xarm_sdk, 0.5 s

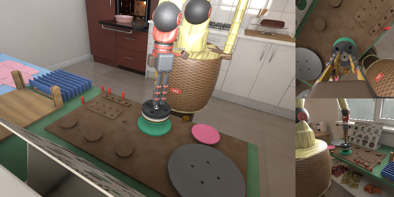R 469 -5 147, 0 0 -100, -77 -64 0, 33. Camera 998 178 483, -78 -33 -53, -43 90 7
arm.set_servo_cartesian([469.4, -5.2, 146.5, -179.9, 0.0, -50.6])
arm.set_gripper_position(210)

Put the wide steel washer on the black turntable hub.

arm.set_servo_cartesian([468.5, -3.9, 141.2, -179.8, 0.1, -50.6])
arm.set_gripper_position(184)
